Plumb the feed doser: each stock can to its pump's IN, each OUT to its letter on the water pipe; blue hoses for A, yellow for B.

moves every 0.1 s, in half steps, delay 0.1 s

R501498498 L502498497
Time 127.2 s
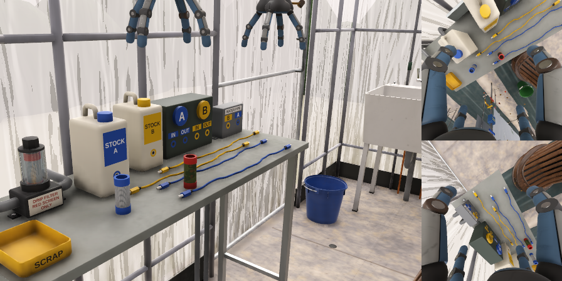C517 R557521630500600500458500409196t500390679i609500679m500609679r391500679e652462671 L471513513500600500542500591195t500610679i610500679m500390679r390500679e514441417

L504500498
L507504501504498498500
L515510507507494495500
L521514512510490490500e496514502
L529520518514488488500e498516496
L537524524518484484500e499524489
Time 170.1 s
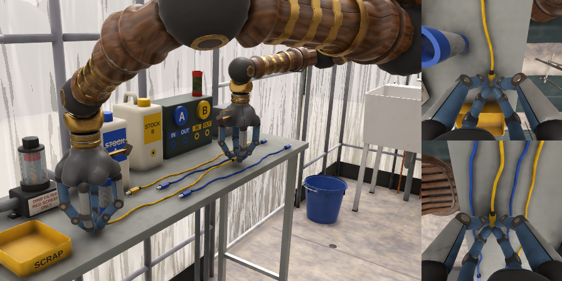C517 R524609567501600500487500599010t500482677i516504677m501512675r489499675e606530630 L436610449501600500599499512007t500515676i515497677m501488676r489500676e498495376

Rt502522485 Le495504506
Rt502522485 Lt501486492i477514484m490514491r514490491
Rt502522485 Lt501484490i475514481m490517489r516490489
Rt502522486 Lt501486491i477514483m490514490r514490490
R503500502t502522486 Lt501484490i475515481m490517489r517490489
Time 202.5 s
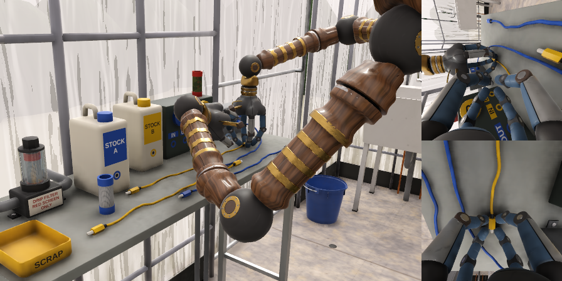C517 R535611618500600500485500599024t500479679i525500679m500522679r477500679e631507643 L513592585540544581549564441026t500524676i521500675m500479675r479500675e519595435

Rt500500499i501500500m500494500r506500500 Li508500503
Rt500499499m500499499r506500499
Rt500503499i496500499m500497499r502500499
Rt500511495i485499493m500488493r510501493
R502500497t500517491i475499487m500477486r521501486
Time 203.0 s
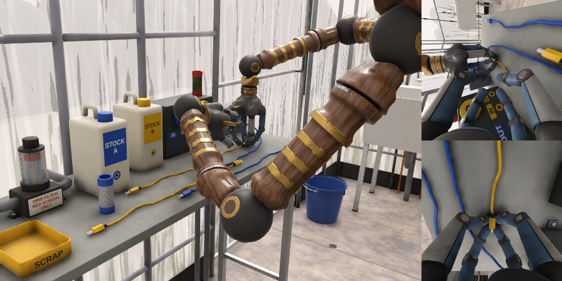C517 R535611618500600500485500599019t500480679i524501679m500519679r483499679e631507643 L513592585540544581549564441037t500529679i529500679m500472679r472500679e519595435

Rt500520488i470499482m500471481r528501482
Ri473497484r525501484
Ri478491486m495477485r519505488
Ri478490486r517507488
Rt500518489i478489486m495479486r518508488
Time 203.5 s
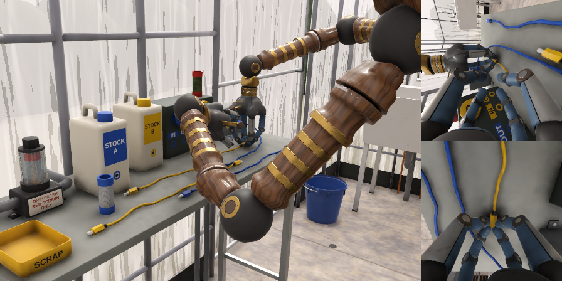C517 R536611618500600500485500599009t500483677i517506676m502512676r490495675e632507644 L513592585540544581549564441037t500529679i529500679m500472679r472500679e519595435

hold
Ri478487486r518509488
hold
Ri478485486m494479486r518510488
R501488498
R501470498502500501500i478484485r518511488
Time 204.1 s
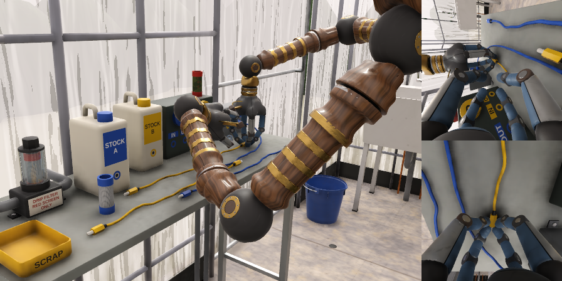C517 R536611618500600500485500599009t500483677i517506676m502512676r489496675e632507644 L513592585540544581549564441037t500529679i529500679m500472679r472500679e519595435

R504462498507500508500t500514492i485484491m493486492r510512493
R507468498514500518500t500513493m493487493r510513494e532472507
R508480499519498525500t500514492m492487493e541478509
R510488497519498528500i485484491m492487492r510514493e538486507
R508492499519498528500 L507502508
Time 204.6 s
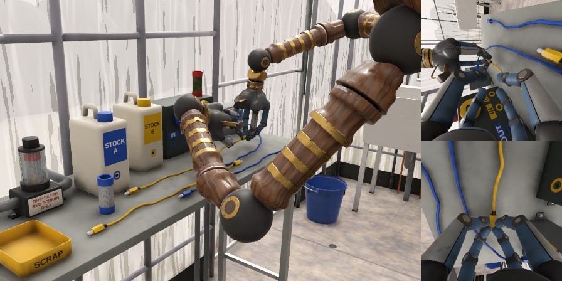C517 R536604618488599509485489598010t500483678i517505677m502513676r489496676e638501645 L513592584540544581549564441037t500529679i529500679m500472679r472500679e519595435

R508494499519498528500 L519506525
R510492497519498528500t500516491i484484490m491485491r512514493 L529510538
R510494497520498526500 L531512542
R508494496519498525500m490485491r512514492e529526505 L531510542e497494530
R507494498519498525500t500516490e528530504 L531510542e495492532
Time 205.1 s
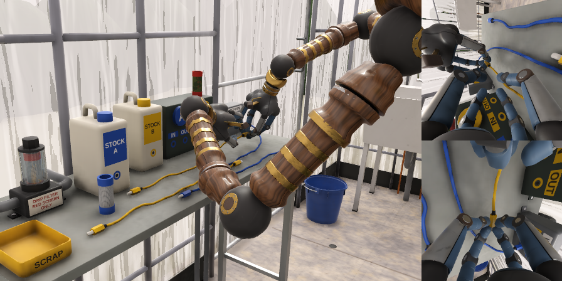C517 R537602618463589526489468594010t500483678i517505677m502513676r489497676e649503647 L518594592540544580549564441037t500529679i529500679m500472679r472500679e519595441

R507494498516500522500t500515491i485484491m489487492r511513492 L530514539e500496533
R505496497512500520500t500516490i484484490m489485491r512514492 L530520536e504500531
R504496498510500513500t500515491i486484491m489487492r511513492 L524524531
L518528522
Rt500516490i484484490m488485490r512513491 L511520511r499500500
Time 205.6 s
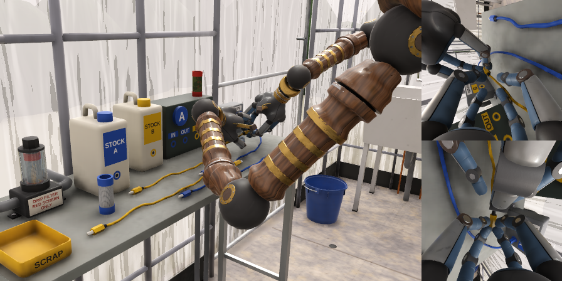C517 R538601619448577536496455589010t500483678i517505677m502513676r489497676e656511648 L525599603540544580549563440037t500529679i529500679m500472679r472500679e519595448

Rt500518489i481482488m488483489r515514490
Rt500517489i483483489m488484490r513514491 L500500497
Rt500515491i486484491m488487492r511513493
hold
hold
L503498502t500495500i496500500m500505500r505500500
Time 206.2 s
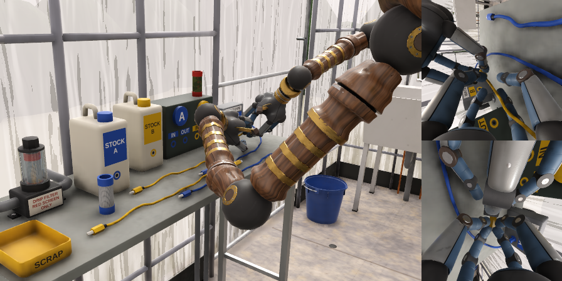C517 R538601619447577537496455589010t500484678i517505677m502513676r489497676e656511648 L527602605540544580549564441037t500529679i529500679m500472679r471500679e521596449

L508498506
L510498510t500495500i495500500m500505500r506500500
L510498510t500495500i495500500m500506500r506500500
L510498510t500495500i495500500m500505500r506500500
Rt501516490 L509498507t500495500i495500500m500506500r506500500
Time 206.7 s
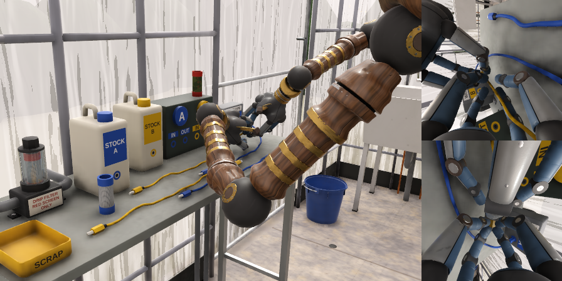C517 R538601619447577537496455589010t500484678i517505677m502513676r489497676e656511648 L528602607540544580549564441025t500522679i524500679m500477679r477500679e521595451

Lt500495500i495500500m500506499r506500499
Lt500495500i495500500m500506499r506500499
L501496498t500495500i495500500m500506500r506500500
Lt500495500i494500500m500505500r505500500
Lt500495500i494500500m500506500r506500500
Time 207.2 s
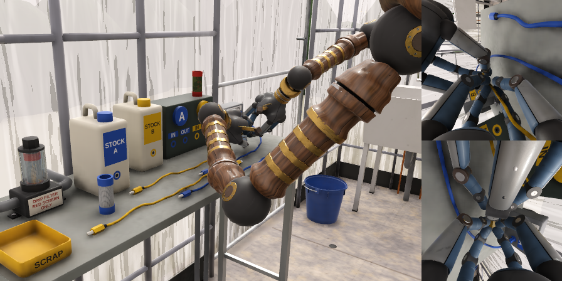C517 R538601619447577537496455589010t500484677i517505677m502513676r489497676e656511648 L529602609540544581549564441009t500514679i516500679m500486679r486500679e521595452

Rt501517489i483483490m487484490r514514491 Lt500495500i494500500m500506500r507500499
Rt501519487i480481487m487481487r517514488 Lt500494500i499500499m500508500r509500500
Rt501521486i478481485m487478485r519514487 Lt500492498m500503498r503499497
Rt501521486i478480485 Lt500491499i495500498m499506497r508499496
Rt501521486r519515487 Lt500489494i485500494m499516492r518500492
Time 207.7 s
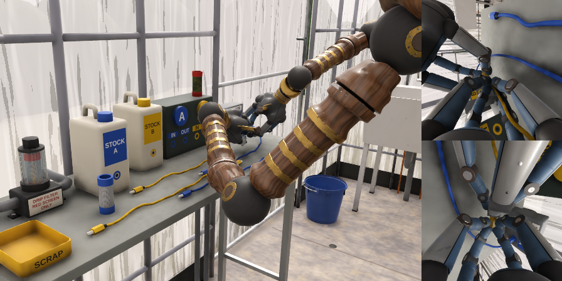C517 R538601619448577537496454589010t500484677i517505677m502513677r489498676e656511648 L529602609540544581550564441003t500511682i514500680m501488682r487500683e520595452

Rt501521486r517515488 Lt500490493i484501493m499520492r520501492
R498496493499498502500 L503500500t500488492i484501492m499522492r522501492
Lt500485491i484499491m500522491r522499490
Rt501521486m485478485 Lt500482490i483498490m500521490r523498488
Lt500480489i481497489m500521489r524497487
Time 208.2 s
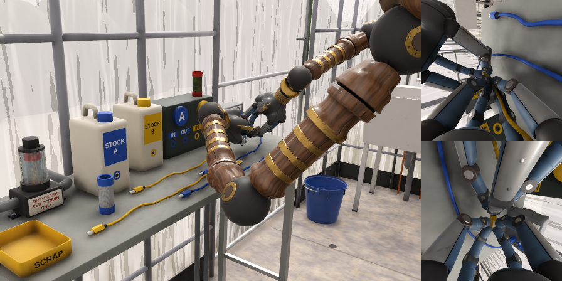C517 R539601619448577536495455589010t500484677i518505677m503513677r489498675e657511648 L529601609540543581550564441002t500514683i510503680m500493682r490503684e520595452

Lt500479488i480496488m500522488r525496487
Rt501519487i479486486m490479486r516509489 Lt500478488i479496487m500523487r527496486
Rt500509495i491496495m496491495r507504496 Lt500477487i478496486m500524486r528496485
Rt500499500i500499500m499500500r499500500 Lt500476486i476496485m500525485r529496483
Rt500499500i501500500m499501500 Lt500475485i475496484m500526484r531496482
Rt500498500i501499500m499501500r498500500 Lt500474485i474496483m500528483r532496481
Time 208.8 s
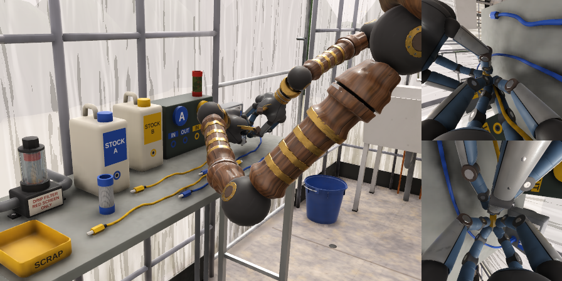C517 R539601619448577536495455589012t500483677i519506678m504514677r489498675e657511648 L528601609540543581550564441001t500515683i510504680m500494682r490504684e520595452

Rt500498500i502500500m500502500r498500500 Li473496482m500529482r534496480
Rt500497500i504500500m500504500r496500500 Lt500473484i472496481m500530481r535496479
Rt500489500i511498501m499513501r486501502 Lt500472483i471496480m500531480r536496478
Rt500486500i511496501m498514501r484502502 Lt500471483i470496480m500533479r537496477
Rt500487501r487502503 Lt500470482i469496478m500534478r538496476
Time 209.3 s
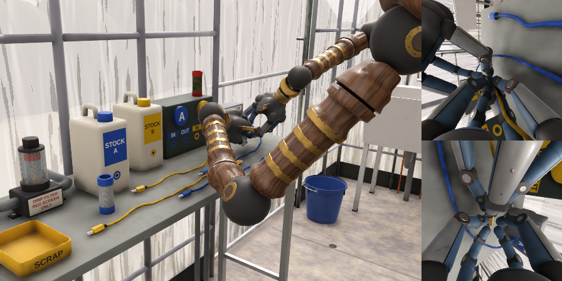C517 R538601619447577536495455589024t500477678i523505677m502520677r483498676e657511648 L529602609540544581549564441001t500515683i510504680m500494682r490504684e521595452

Rt500496501i504497501m499506501r492501502 Lt500470481i468496477m500535477r540496475
Rt500502501 Lt500469481i467496477m500536476r541496474
Lt500468480i466496476m500537475r542496473
Lt500467479i465496474m500538473r543496471
R502498497 Lt500466478i464496473m500539472r544496470
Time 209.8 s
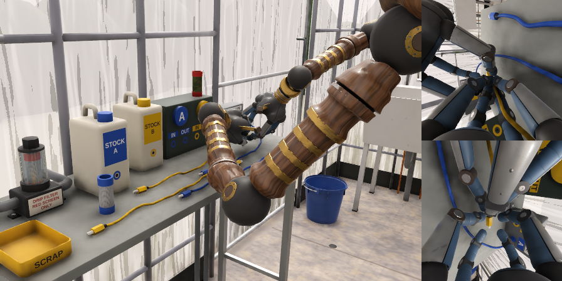C517 R538601619447577536495455589043t500468679i532500679m501531678r469500679e657511648 L529602609540544581549564441001t500515683i510504680m500494682r490504684e521595452

R508492496 Li463496472m500540471r545496469
R518482496 Lt500465477i462496471m500541470r546496468
R528474504e524476501 Lt500464476i461496470m500542469r547496467
R534472512e536470500 Li460496469m500543468r548496466
R539474515e542474498 L499498494t500463475i459496468m500544467r549496465
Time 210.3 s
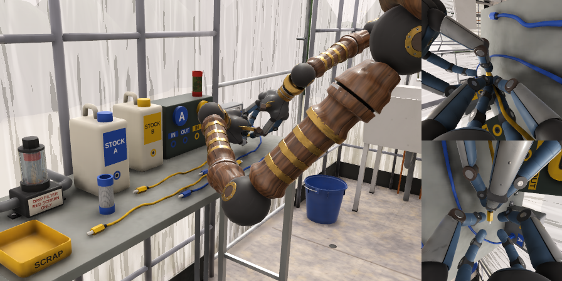C517 R542598619447577536496455589043t500468679i532500679m501531678r469500679e661508648 L529602609540544581549564441001t500515683i510504680m500494682r490504684e521595452

R540476521e544470496 L496498492t500462474i458496466m500545465r550496463
R534478522496502499500 L496486489500494500500t500461473i458496465m500546464r551496462
R527480524486504499500 L500472487501484498500i457496464m500547463r552496461
R517484521477504500500 L505474491504476498500t500460472i456496463m500548461r553496459
R510486520469506501500 L508486496506468499500t500459471i455496462m500549460r554496458e551538484
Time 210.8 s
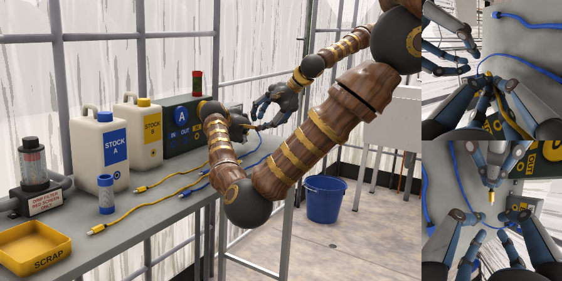C517 R551592625448579533497459591043t500468679i532500679m501531678r469500679e674500647 L528599607536543583553564444001t500515683i510504680m500494682r490504684e522597450

R505488519464506500500 L510496500506464499500i454496461m500550459r555496457e567546489
R501488521463504502500 L512500504506464499500t500458469i453496459m500551457r556496455e582548499
R504488524465504503500 L512504507507464501500t500457469i453496458m500552456r557496454e591546508
R509488527463502504500 L513504510507462501500t500457468i452496457m500553455r557496453e593542514
R511486531464500507500e537506491 L512504514504462501500t500456467i451496455m500553453r558496451
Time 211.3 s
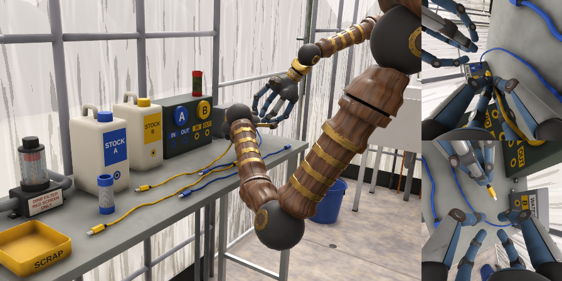C517 R553589631448585510502490599043t500469679i532500679m501531678r469500679e685493645 L530598609509539592568565466001t500514683i510504680m500494682r490504683e541609448

R514486537465500508500e549550493 L511502519502462501500m500554452r559496449
R516486538465500508500e553584494 L510500523502462501500t500455466i450496454m500555451r560496449
R518486539464498510500e547596491 L507498526502462501500e538504540
R521486542464496510500e537596488 L508494529500462503500e513500551
R524488541466496511500e525600487 L511492531500460503500e496494560
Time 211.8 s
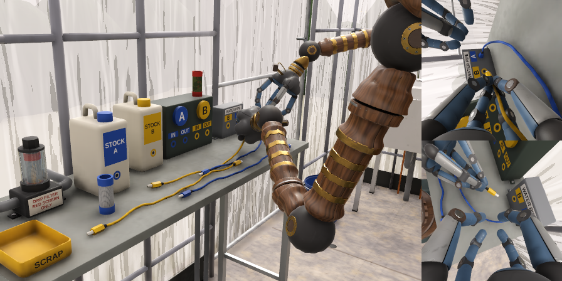C517 R556585640442580482501523597043t500469679i532500679m501531678r469500679e698505642 L531598615477537590575566492001t500514683i510504680m500494682r490504683e558613456

R524484544466494514500e515592487 L514488531500460503500
R527486544468494515500 L520494526502462501500
R527486544472494513500 L526498523503462502500
R524488537477494513500 L528500519502462504500
R519492530483496509500 L528504517502464504500
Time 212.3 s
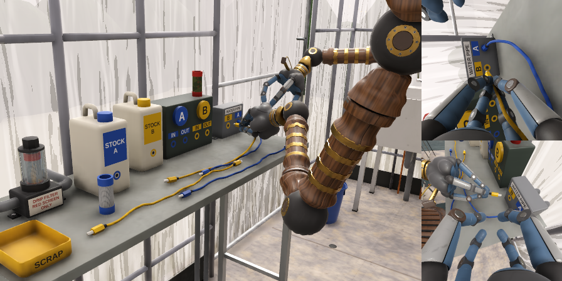C517 R563581653435562456492551585043t500469679i532500679m501531678r469500679e703528638 L534597622447536577572567519001t500514683i510504680m500494682r490504683e558610472

R514494524487496507500 L528506517503464505500
R507494513491498505500 L523510516503466505500
L516512518503470502500
L502512520503476502500
L490514520500484503500
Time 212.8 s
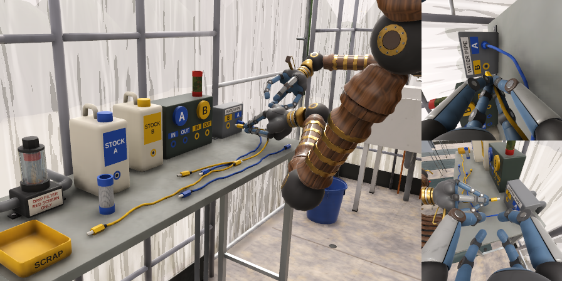C517 R566580658433552448486560579043t500469679i532500679m501531678r469500679e701536637 L539600627424531557559569542001t500514683i510504680m500494682r490504683e560603491

L487510513
L495502503500498500500
hold
hold
hold
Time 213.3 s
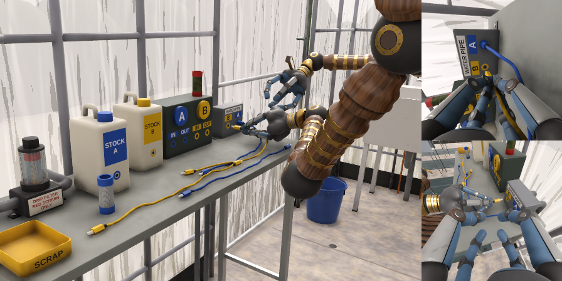C517 R566580658433553448486560579043t500469679i532500679m501531678r469500679e701536637 L537602630419530551555569547001t500514683i510504680m500494682r490504683e561600497

L497500508
L495500516
L490498515
L490498510
L491498505
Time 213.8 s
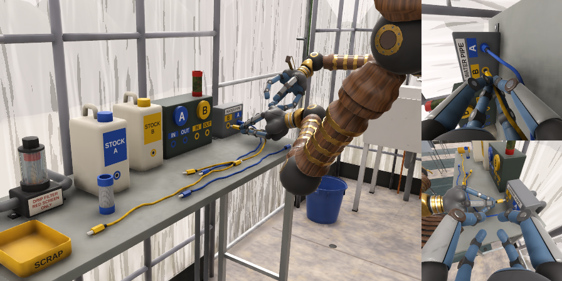C517 R566580658433553448486560579043t500469679i532500679m501531678r469500679e701536637 L535602633419530551555569547001t500514683i510504680m500494682r490504683e561598499

L492496504
L492496501e490490510
L493498502
L492498504
L493498502
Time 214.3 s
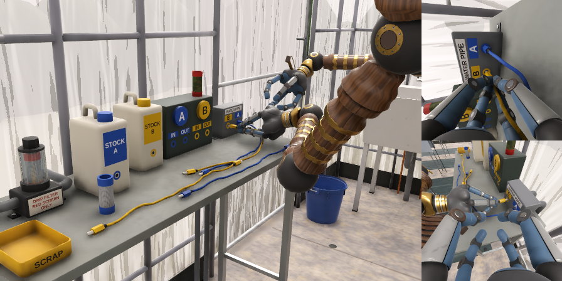C517 R566580658433553448486560579043t500469679i532500679m501531678r469500679e701536637 L533602635419530551555569547001t500514683i510504680m500494682r490504683e559597501

L490496503
L485496503
L481496505
L479496507
L480496510
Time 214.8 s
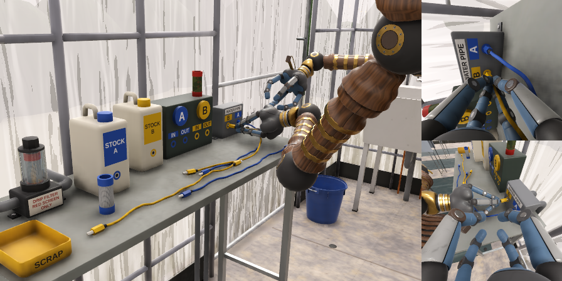C517 R566580658433553448486560579043t500469679i532500679m501531678r469500679e701536637 L531602636419530551555569546001t500514683i510504680m500494682r490504683e558596501

L477494510
L473494512
L469494514t500457468i452496457m500552455r557496453
Lt500460472i456496463m500548461r553496459
Lt500464476i461496469m500543468r548496466
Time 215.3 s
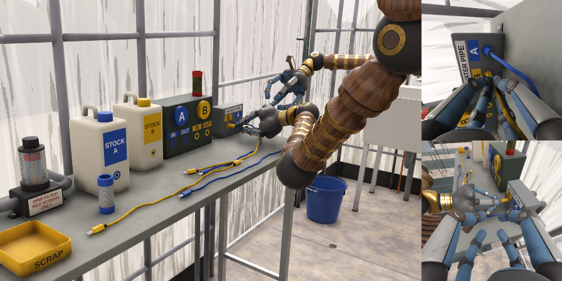C517 R567579658433553448486560579043t500469679i532500679m501531678r469500679e701536637 L531601637420531551556569546000t500514683i510504680m500494682r491504683e558595502

L478496506t500468480i465496475m500538474r542496472
L486498499t500472483i470496480m500532480r536496478
L492500494t500475486i476496485m500526485r530496483
L499500492t500476486i477496485m500525485
L499498494t500474485i475495484m500526484
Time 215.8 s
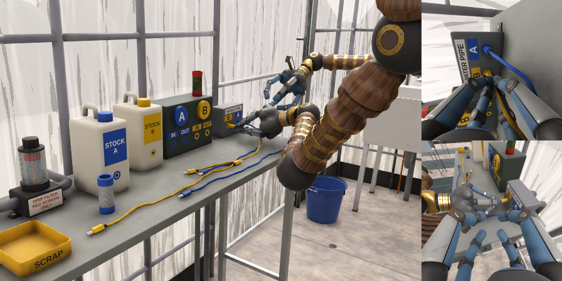C517 R566580658433553448486560579043t500469679i532500679m501531678r469500679e700536638 L531602636420531551556569546001t500515684i510505680m500495682r490505684e558596501

Li474495483m500527483r532496481
Lt500473484i473496482m500529482r534496480
Lt500472484i472496481m500530481r535496479
Lt500472483i471496480m500531480r536496478
Lt500471482i470496479m500533479r537496477
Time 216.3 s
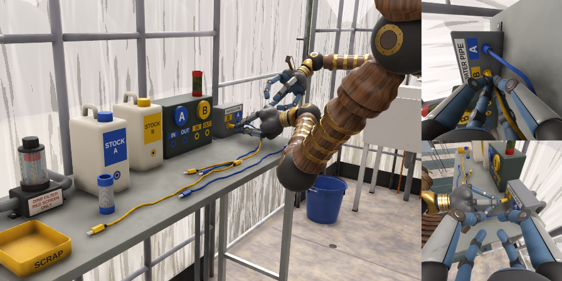C517 R566580658433553448486560579043t500469679i532500679m501531678r469500679e701536638 L531602636419530551555569546001t500515683i510504680m500494682r490504684e558596501

L496498499t500470482i469496478m500534478r539496476
L490496503t500469481i468496477m500535477r540496475
L484496508i467496477m500536476r541496474
L479494511t500468480i466496475m500537475r542496473
L475494513t500467479i465496474m500538473r543496471
L470496515t500466478i464496473m500539472r544496470
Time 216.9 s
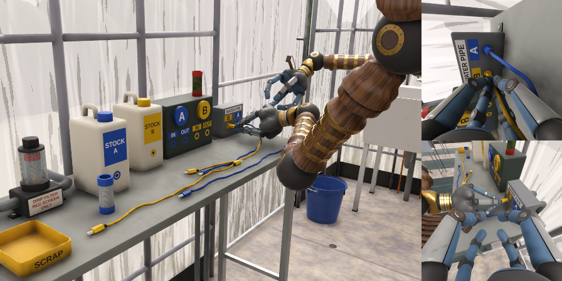C517 R567579658433553448486560579043t500469679i532500679m501531678r469500679e701536637 L531601637420531551556569546001t500515683i510504680m500494682r490504684e558596502

L469496514t500469481i468496477m500535477r540496475
Lt500473484i473496482m500529482r534496480
Lt500477488i479496487m500522487r527496485
Lt500482491i485496492m500516492r520496490
Lt500484492i489496494m500512494r516496492
L469494511
Lt500484492
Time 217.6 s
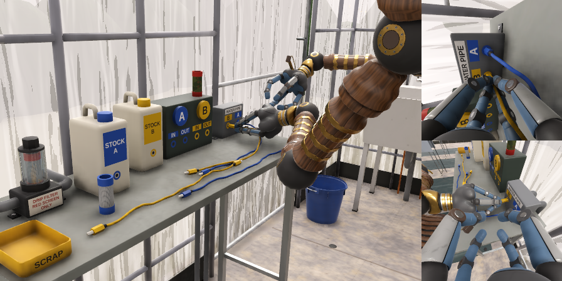C517 R566579658433553448486560579043t500469679i532500679m501531678r469500679e700536638 L530602638420531551556569545001t500515683i510504680m501494682r489504684e558595502

L470494509
L479492504
L484488500
L478490506
L469492514i487496493m499513493r518497491
L465492516i488496494m499512494r517497492
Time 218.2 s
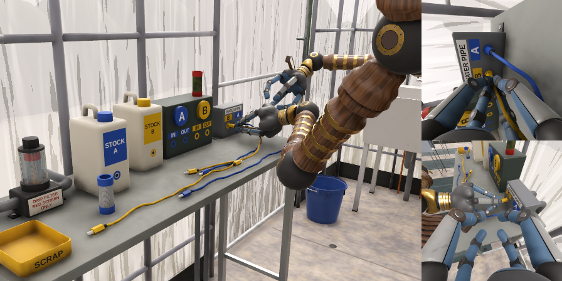C517 R566580658433553448486560579043t500469679i532500679m501531678r469500679e700536638 L530601637420531551556569546002t500515683i510504680m501494682r489503684e558596502

L462494516e482482516
hold
hold
hold
hold
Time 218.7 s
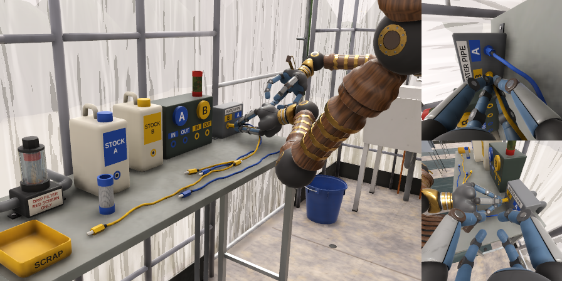C517 R566579658433553448486560579043t500469679i532500679m501531678r469500679e700536638 L530601638420532551556569545002t500515683i510504680m501494682r489503684e557595503

hold
L471498495505498504500
L474502482506496505500
L468502493
L469498507503498502500i488496493m499513493r519497491
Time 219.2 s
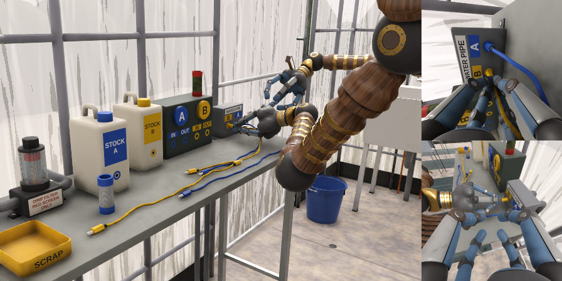C517 R566580658433553448486560579043t500469679i532500679m501531678r469500679e700536638 L529601636419530551555569547002t500515684i510504681m501494682r489503684e557596500

L465496508i489496494m499512494r517497492
L464496510
L464496510
hold
hold
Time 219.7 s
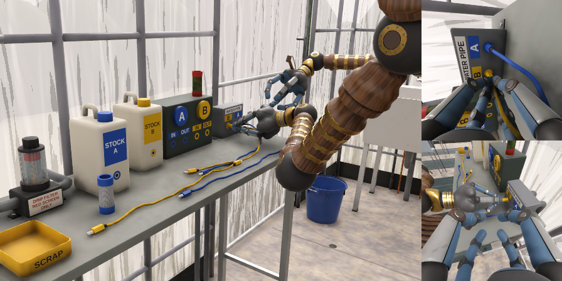C517 R567579658433553448486560579043t500469679i532500679m501531678r469500679e701536638 L528601636420530552556569547002t500514683i510502680m500492683r489501684e557596501

hold
Lr517499492
hold
L467494507
L476496499
L486496492
L494498488
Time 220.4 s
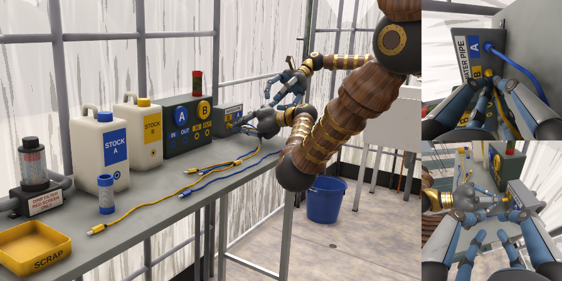C517 R566580658433553448486560579043t500469679i532500679m501531678r469500679e700536638 L529601636420530552556569547002t500514683i510502680m500492683r489501684e557597500

L502500484i488498494m500514493r518499492
L501500486t500484492i487498493m500516492r519499491
Lt500483491i486498492m500517491r521499490
Lt500482491i484498491m500519490r522499489
Lt500481490i483498490m500520489r524499488
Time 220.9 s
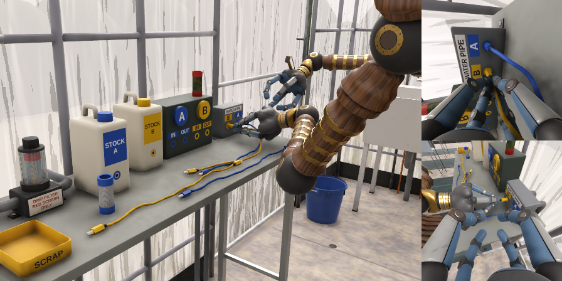C517 R566580659433553448486560579043t500469679i532500679m501531678r469500679e701536638 L530602635419529552555569548002t500514683i510502680m500492683r489501684e558598499

Li482498489m500521488r525499487
Lt500480489i481498488m500523487r526499486
hold
L497498490t500489492i490498492m500513492r516499491
L496498492t500509498i508498497m500493497r496499496
Lt500515496i520498499m500478497r488499493
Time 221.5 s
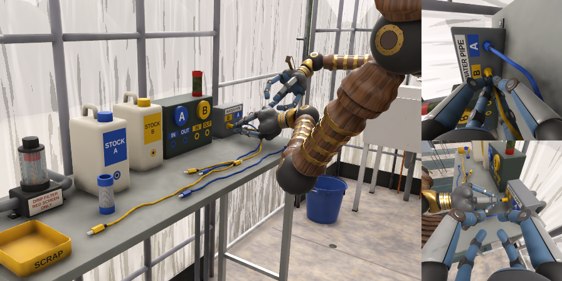C517 R566580658433553448486560579043t500469679i532500679m501531678r469500679e701536637 L529602635419529552555569548003t500514682i510502679m500492682r489501684e558598499

Lt500518498i522498500m499472499r475499497
L502496494t500514498m499481499r480499499
L502496497t500510498i507500501m500492499r489500500
L509488492i501500501r498500500
L517474485
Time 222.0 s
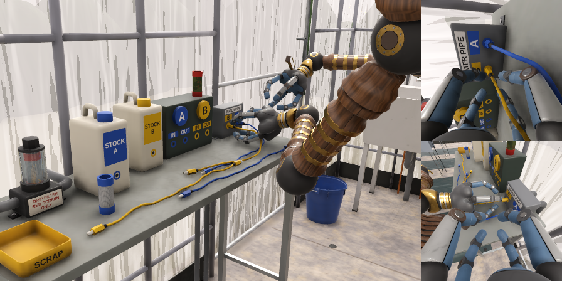C517 R566580658433553448486560579043t500469679i532500679m501531678r469500679e701536637 L529601634419529550554569548048t500536677i532500679m500468679r468500678e558598499

L523454480t500500501
L526440477t500499501e497492508
L526438477t500497501e494490511
L520446480t500496501
L513466487
